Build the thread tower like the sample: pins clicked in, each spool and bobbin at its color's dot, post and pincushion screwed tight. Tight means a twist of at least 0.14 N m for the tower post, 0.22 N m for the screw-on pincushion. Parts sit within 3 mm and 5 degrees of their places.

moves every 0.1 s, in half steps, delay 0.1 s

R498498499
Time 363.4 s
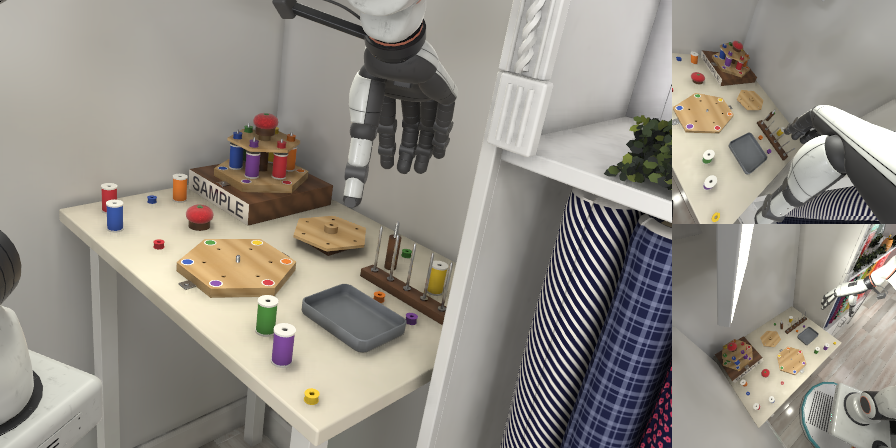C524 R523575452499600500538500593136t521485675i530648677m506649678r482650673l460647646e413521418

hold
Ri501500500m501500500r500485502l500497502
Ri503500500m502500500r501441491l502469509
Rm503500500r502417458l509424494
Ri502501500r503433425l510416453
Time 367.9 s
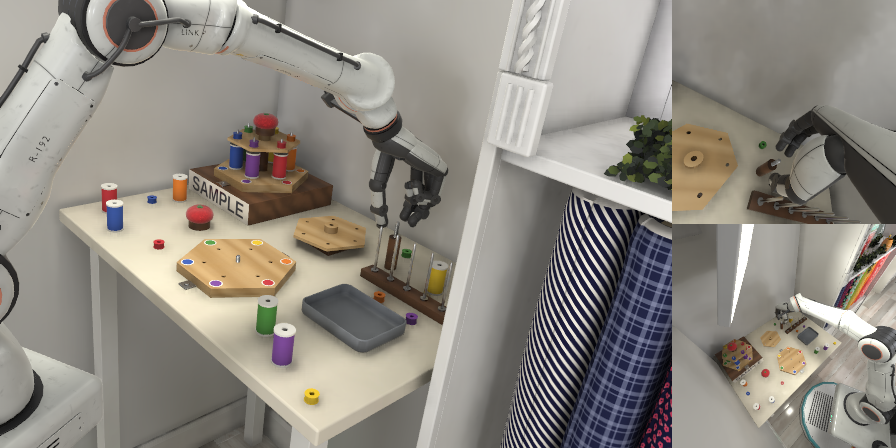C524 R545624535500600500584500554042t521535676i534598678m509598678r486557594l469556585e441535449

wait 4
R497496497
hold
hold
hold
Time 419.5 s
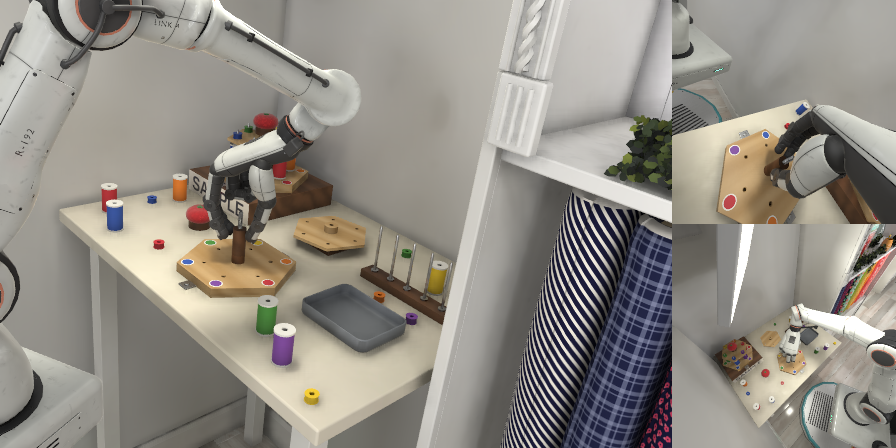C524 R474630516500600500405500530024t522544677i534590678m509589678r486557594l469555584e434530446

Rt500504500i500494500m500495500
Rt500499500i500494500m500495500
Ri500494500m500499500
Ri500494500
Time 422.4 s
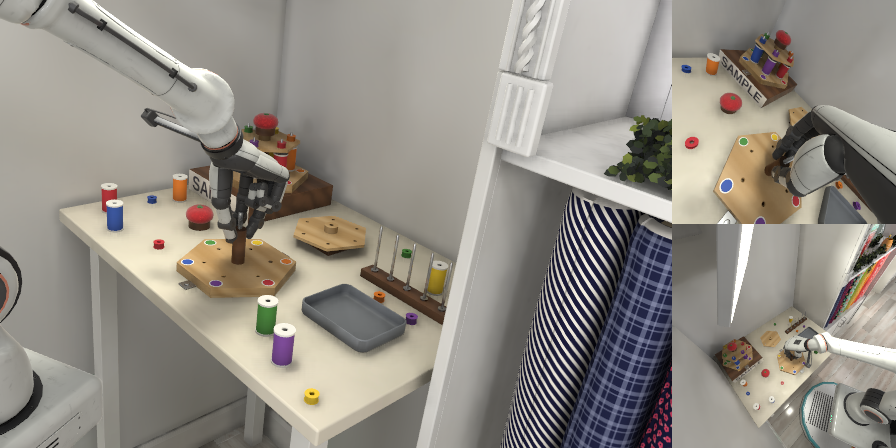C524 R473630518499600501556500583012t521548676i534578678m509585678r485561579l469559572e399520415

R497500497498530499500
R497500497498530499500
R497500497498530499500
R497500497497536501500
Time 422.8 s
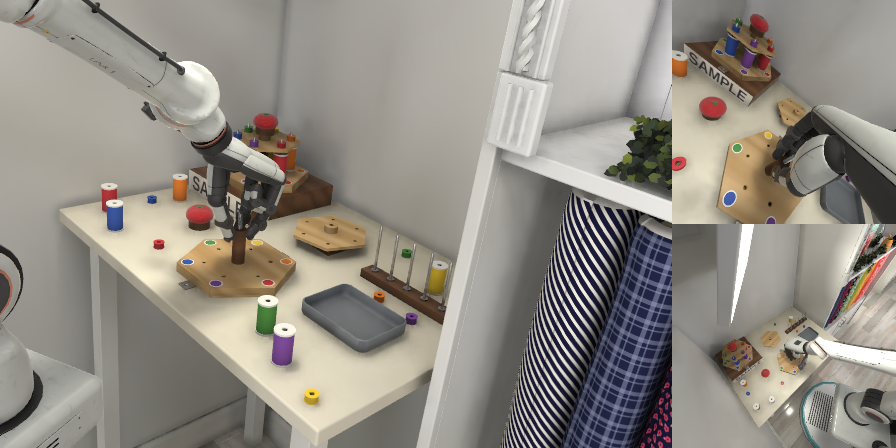C524 R473630518500600501574500568012t521548676i534578678m509585678r485561579l469559572e399520414

R497500497497542501500
R497500497498544499500
R499500497496544499500t503525491i497486494m499483492
R499500497496550501500
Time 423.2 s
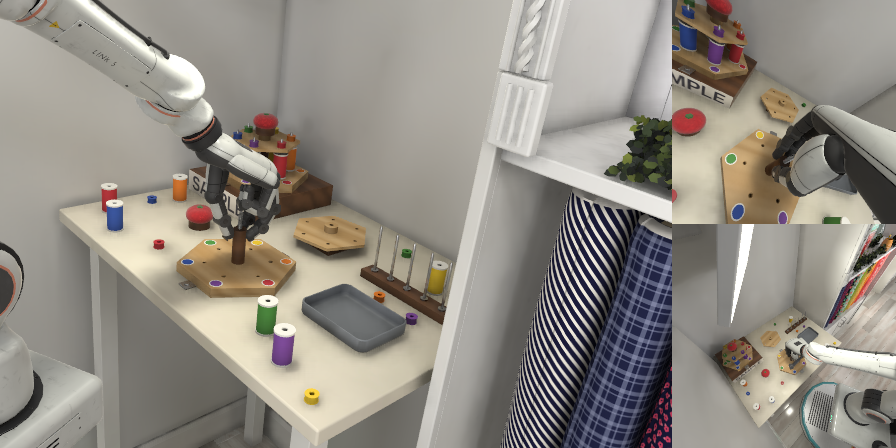C524 R474630518500600501589500545012t521549676i534578678m509585678r485561579l469559572e401520415

R499500497497570501500
R501498498497590501500
R501498496496600501500
R501498496496604501500
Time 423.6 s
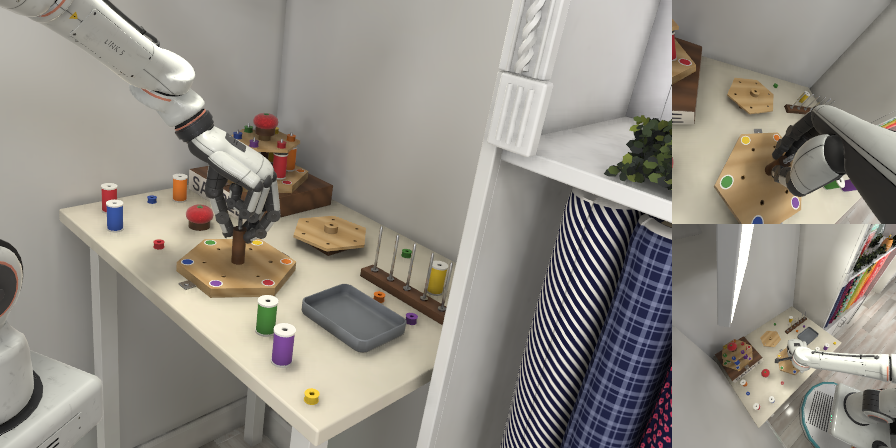C524 R474630518500600502599500485012t521549676i534578678m508585678r485561579l469559572e407521432

R501498496497606501500
R501496496497608503500
R501496496497606503500
R499496496497606501500
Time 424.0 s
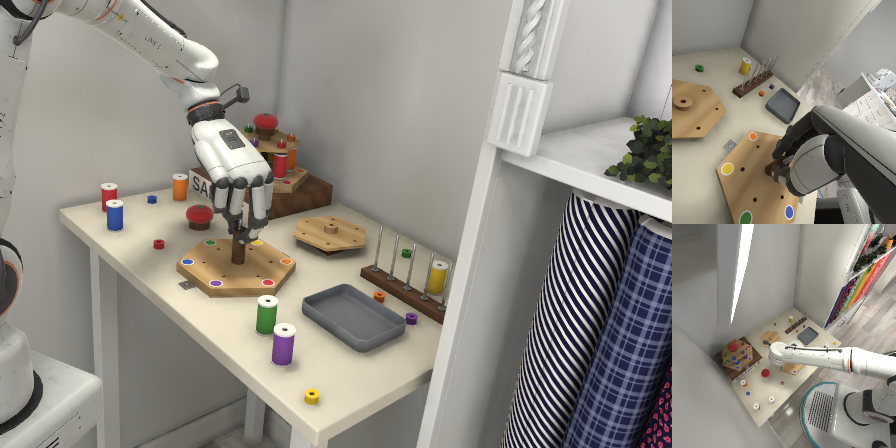C524 R475630518501600501566500425012t522548676i534578678m508584678r485561579l469559572e414526448

R499496496499604502500
R499496496501604503500
R497496495501604503500
R497496495501604503500
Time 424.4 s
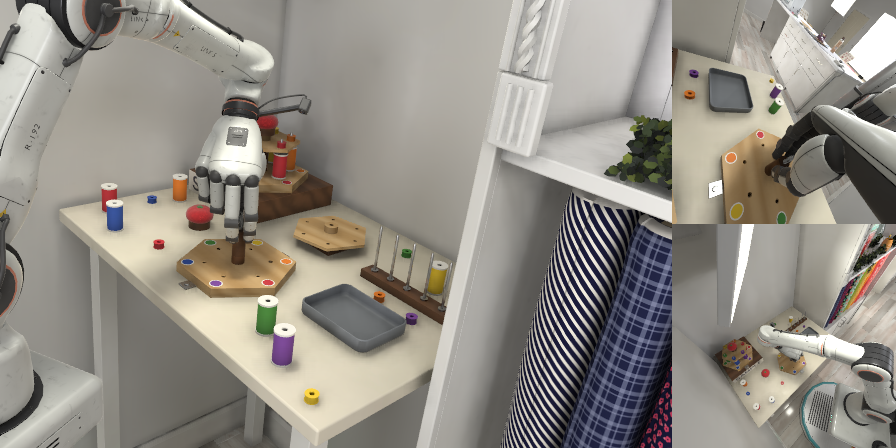C524 R475631517501600500491500400012t521548676i534577677m508585678r485561579l469559572e426535462

R496496494501588503500
R495494496501566503500
R494494498503538503500t509526491i497491496m499482492
hold
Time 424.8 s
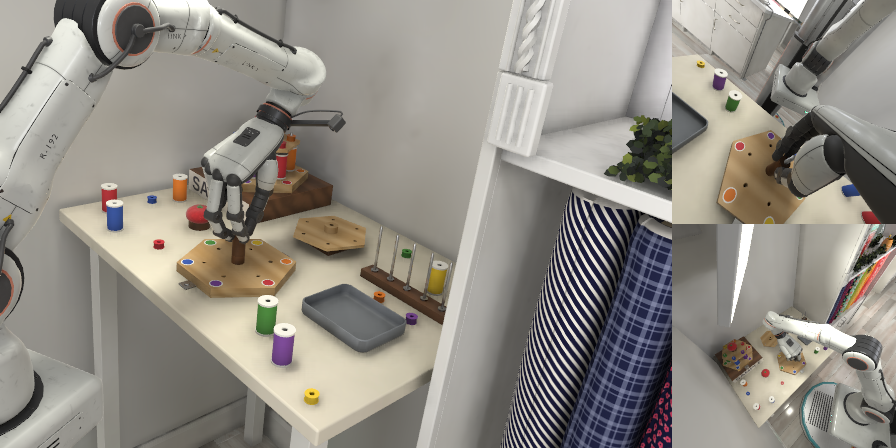C524 R475631516500600499429499430010t515549675i534574676m509586678r485561579l469559572e436539463

Rt512526491m499481492
hold
hold
R493494502500506500500
R493494502500518500500t513526491
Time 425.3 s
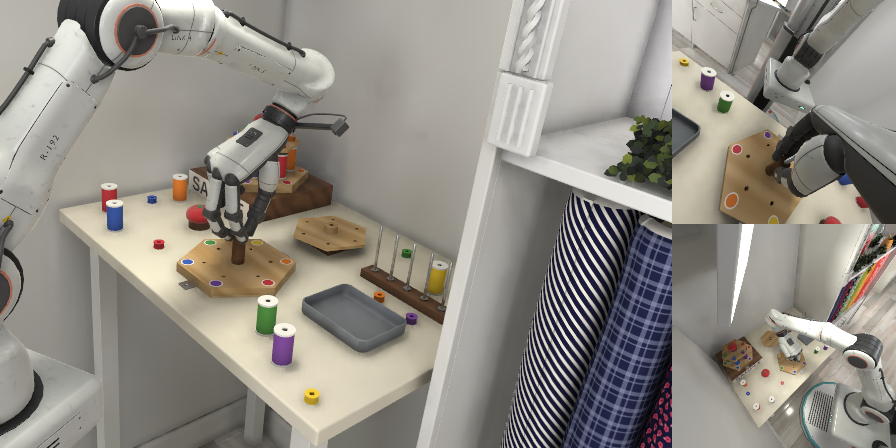C524 R475631516500600500427500432011t516549675i533574676m509586678r485561579l469559572e436539463

R492496499503536499500
R492496499503550499500
R491496503502550501500t504523491m499479490
R492496506504540501500t498520493i498493498m499477490
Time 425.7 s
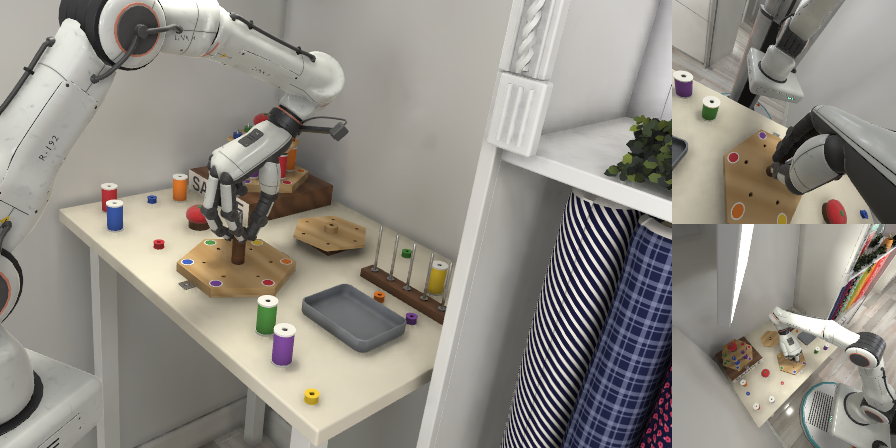C524 R475631515500600498410499456003t529555674i532571675m509586678r485561579l469559572e438538459

R494496506504522499500t496519494
hold
Rt496522492i499494498m497476489
Rt497525490i499492496m498480492
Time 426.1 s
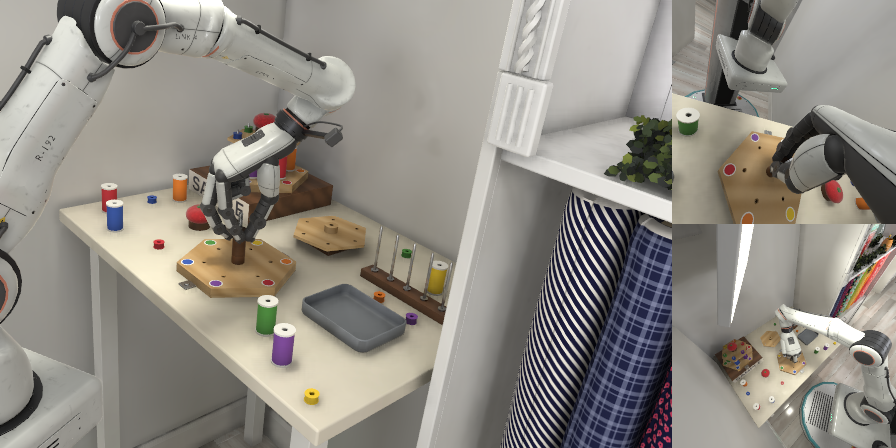C524 R475630515500600499405500469004t527554675i532570676m510586679r485561579l469559572e438537457

Rt498519493i499494497m499485494
Rt499506498i499498499m500495498
R495498509502496501500t500499500i499501500m500500499
R496498507502492501500t499498500i499501500m500501499
R494498506503486499500t499498500i499502500m500501499
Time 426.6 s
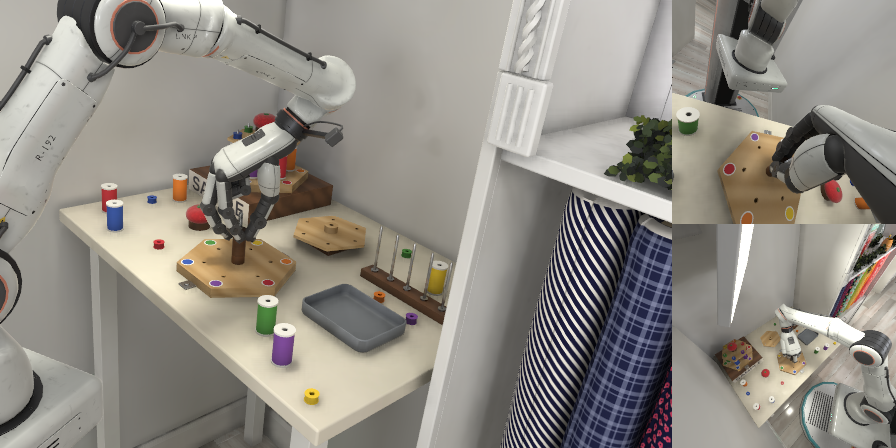C524 R475630515499600499405499468006t528553675i532572676m510589680r485561579l469559572e438537457

R494498506503466499500t499497500i499502500m500501500
R494498506502442501500t498494500i500508500m499503499r500499502l500499502
R494500506500418500500t496489501i501521501m499508499
R494500506498398499500t496491501i501521501m499506499r500497508l501497507
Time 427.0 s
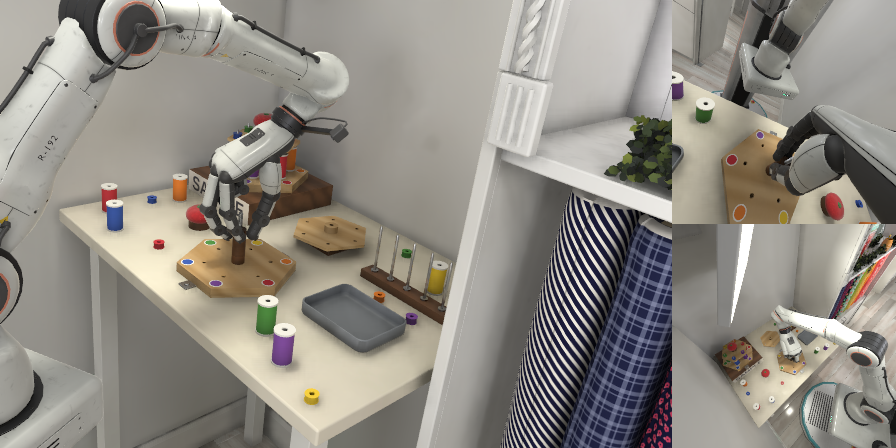C524 R475630516500600501415500447014t527549675i532577676m510591679r485561580l468559573e437538460

R497500503499390497500t496495501i501515501m499501500r500498505l501499504
R500500500499392497500i501502501m500497500r501496506l501498508
R499498497499390497500t498499500i500497500r501498505l501499506
R498498499496388499500i500496500l501499505
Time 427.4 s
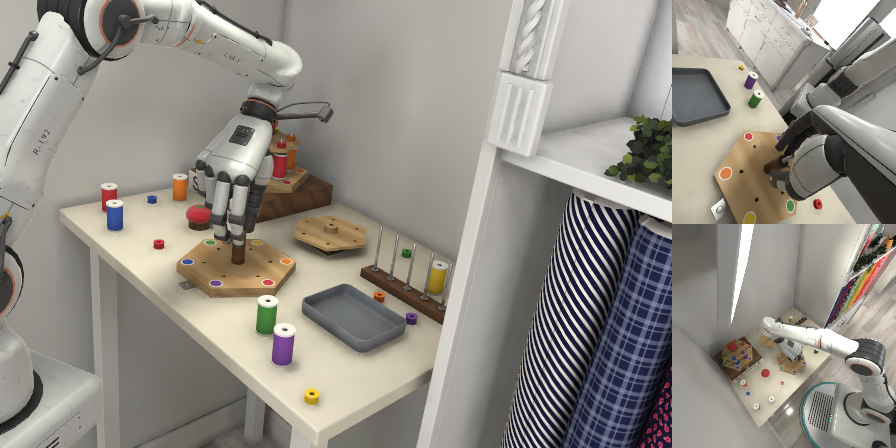C524 R475630517500600502475501403035t522540677i534597678m509595678r486557587l469556579e428536463

R498498499497390497500r500500503
R497500501499390497500r499501502
R496498501499390497500r499501502
R494498498499390497500
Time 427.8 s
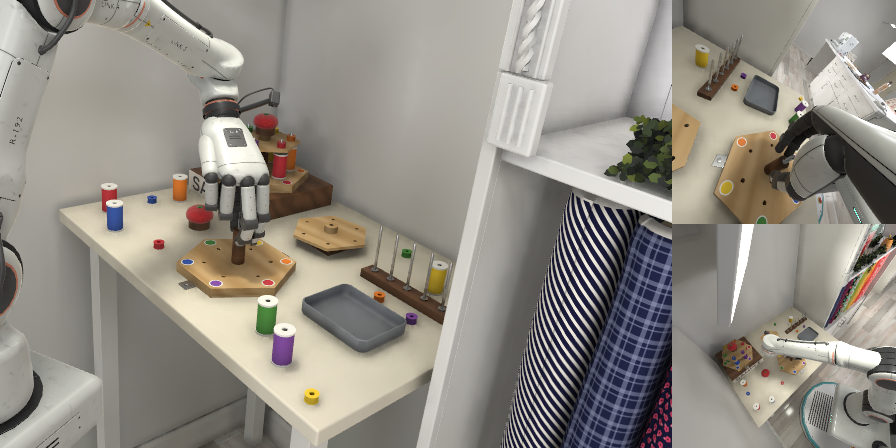C524 R475630518499600501552501415033t521539676i534594678m509594678r486556592l470555584e416528453

R494498498501390498500
R492500498501392498500
R493500496501394498500
R493500496501398498500
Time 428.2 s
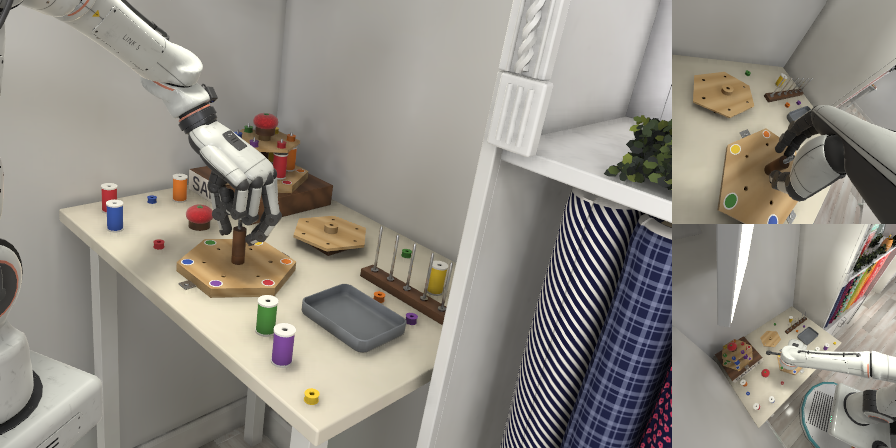C524 R474630518499600500598501479033t521539676i534594678m509594678r486557593l470555584e408521432

R493498496503412499500
R495498496503428499500
R497498497503454497500
R499498497503480497500
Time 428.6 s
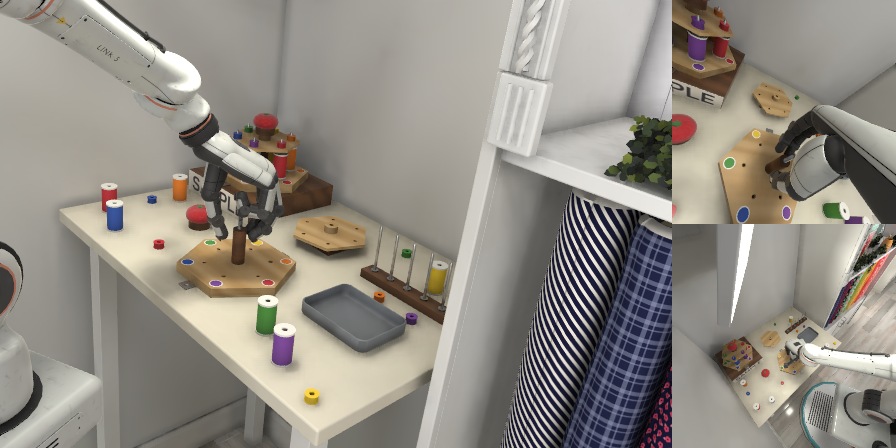C524 R473630518499600499589501546033t521539676i534593678m509594678r486557593l470555584e401520416

hold
hold
R498500499500500500500t500501500i500499500m499498500
Rt500504500i500495500m499494500
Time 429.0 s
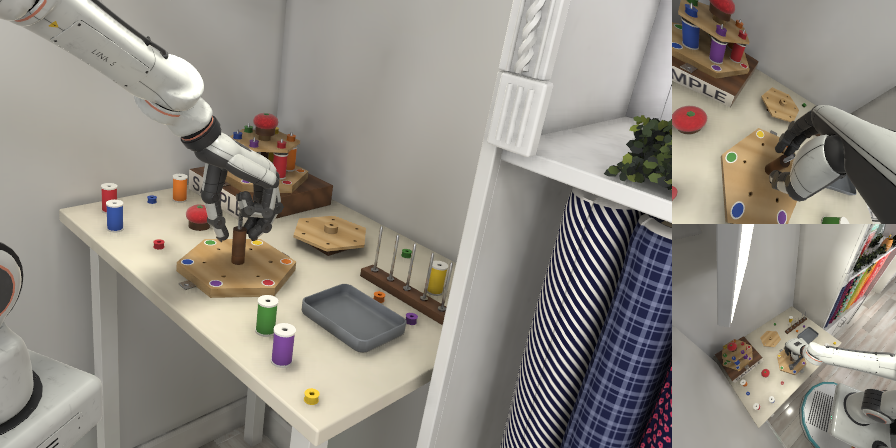C524 R473630518500600500587500550033t521539676i534593678m509594678r486557593l470555584e400520415

Rm500494500
R501500498t500504500i500495500m500494500
Rt500504500i500495500m500500499
Rt500504500i500495500m500500499
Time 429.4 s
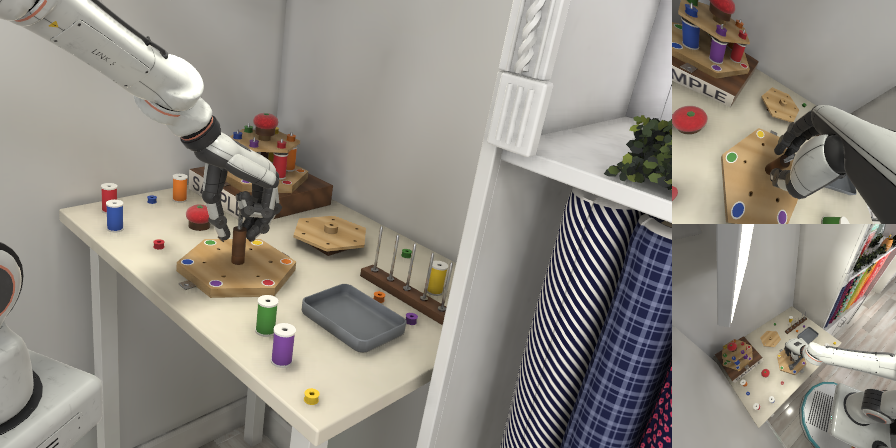C524 R473630518500600500587500550024t522543676i534588678m509589679r486557593l470555584e401520415

Rt500504500i500495500
Rt500504500i500495500
Rt500504500i500499500
Rt500501499i499498499m500498499
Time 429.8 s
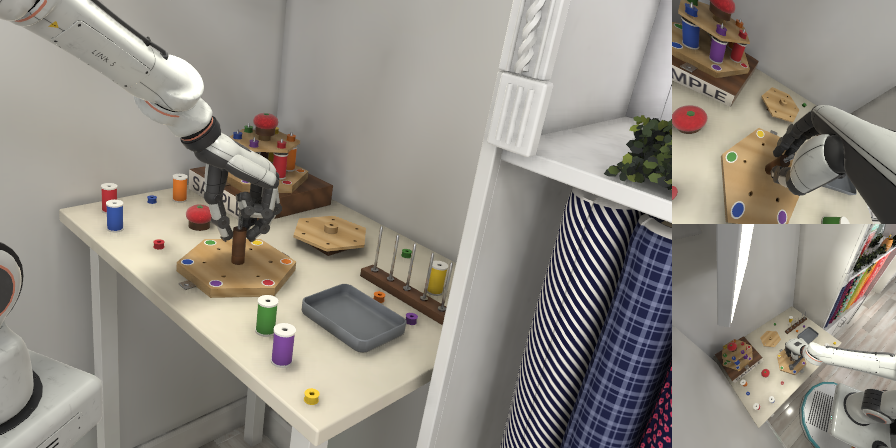C524 R473630518500600500587500550016t522549677i534583679m509590678r486557593l470555584e401520415

Rt501512496i498493497m500493497r500501498l501501498
Rt502523492i498487495m499488495r500500496l501501496
Rt503528490i497485495m499486494r500500496
Rr500500496l501501496
Rm500486494r500501496l501501497
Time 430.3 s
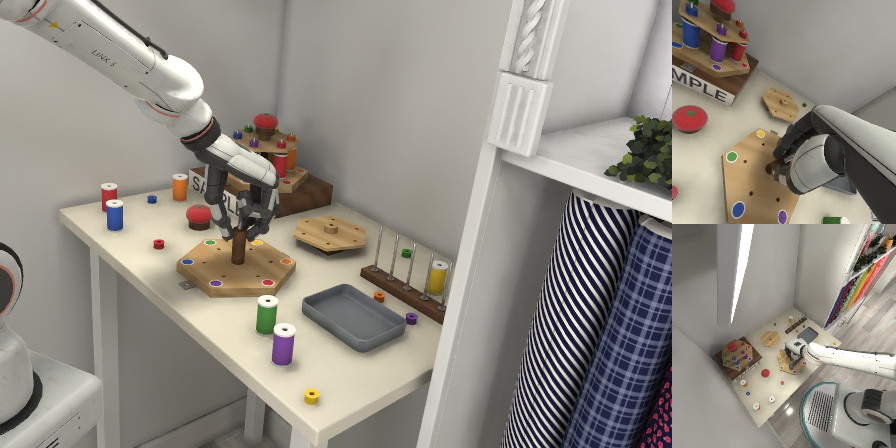C524 R473630518500600500587500550012t522551676i534580678m509588677r486557589l470556581e401520415

Rr500501496l501501497
Rt503526490r500501496l500501497
hold
Rr500501496l500501497
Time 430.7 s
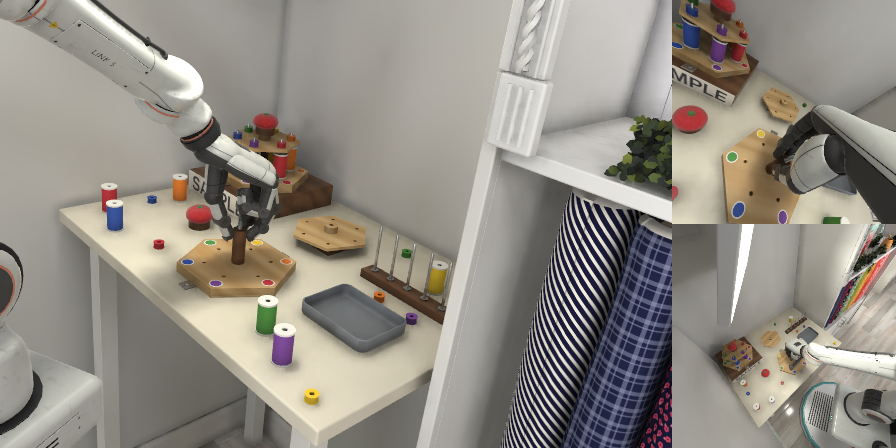C524 R473630518500600500587500550012t522551676i533580678m509588677r486558585l470558577e401520415

hold
Rr499501497l500501497
hold
R501498498500506500500r499502499
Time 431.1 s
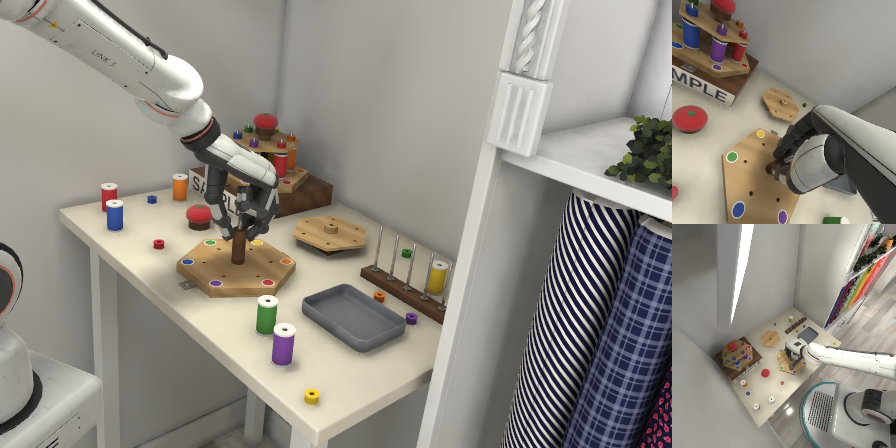C524 R473630518500600500587500550012t522551676i533580678m509588677r486559580l469559573e401520415

R501498496500512500500
R503498497500520500500
R503498497498526499500
R503498497498530499500
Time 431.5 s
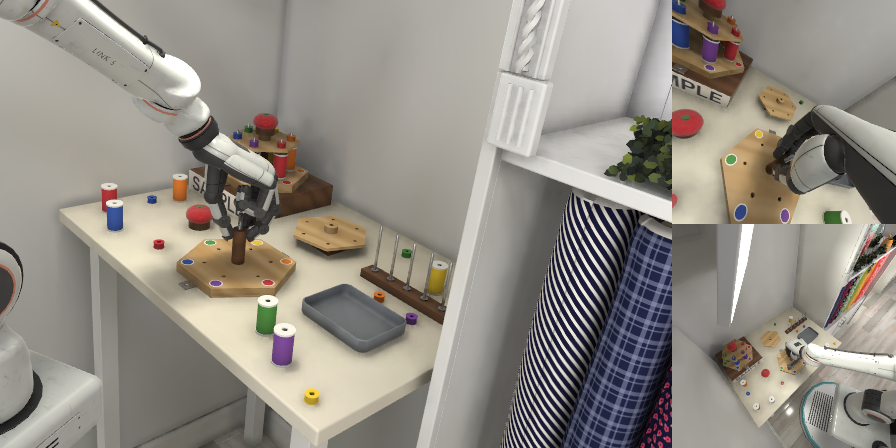C524 R473630518500600501592500540012t520551676i533580678m509589677r485560580l469559572e402520417

R504498495500534500500
R504496495500524500500
hold
R502496492t509527490i498490496m498484494r500501499
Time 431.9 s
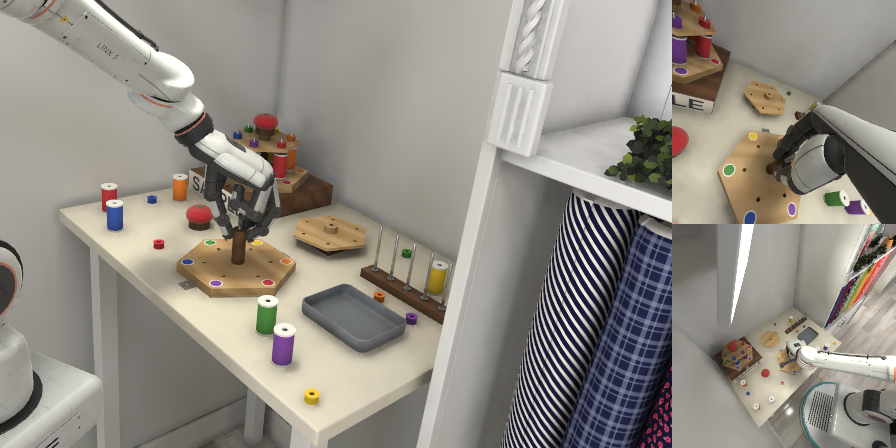C524 R473630518500600501597499523011t517551676i533578677m510589678r485560580l469559572e403520420

hold
Rt508523492i498492497m499486495
Rt503510497i499497499m500494498
Rt499500500i499500500m501501500r500499500
Rt499499500i499501500m501501500
Rt500499500i499502500m501502500
Rt500498499i500502499m500502499
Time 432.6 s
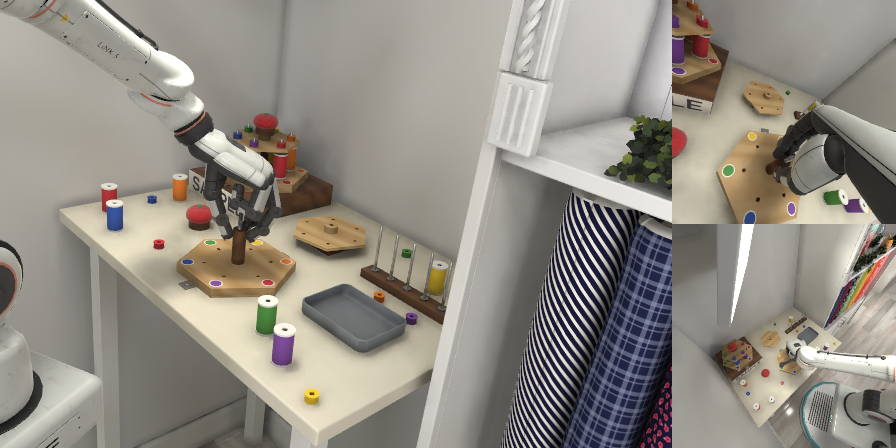C524 R473630518500600500597500523016t518549676i534580678m510591678r486560580l469559572e403520420

Rt500496499i500504499m500504499r500500501l500500501
R501500496500502500500t502491500i500511500m499506500r500500505l500499502
Rt503492501i500513500m499504501r500499505l501497507
Ri500509500m499500500r500498510l501498504
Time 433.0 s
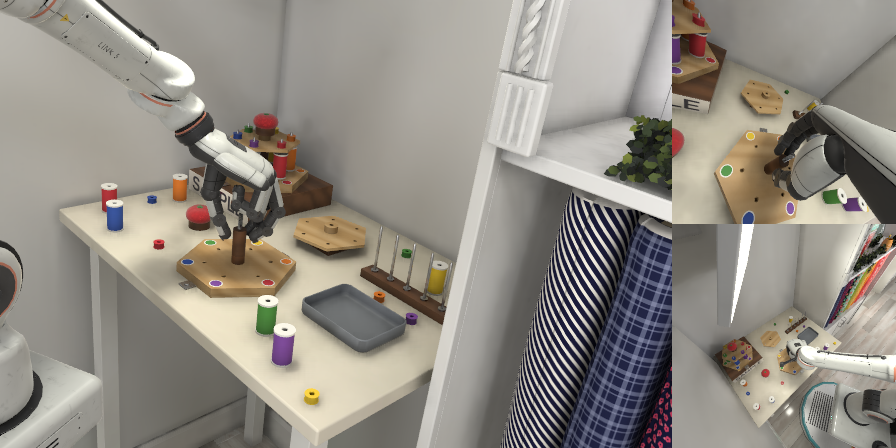C524 R474630517500600500598500522030t519542676i534590678m509596678r486559583l468559574e403520420

Ri500501500m500497500r500498507l501498507
Rt501500500r500499507l501499506
Rr500500503l501499505
R501498498499500502500r500500502
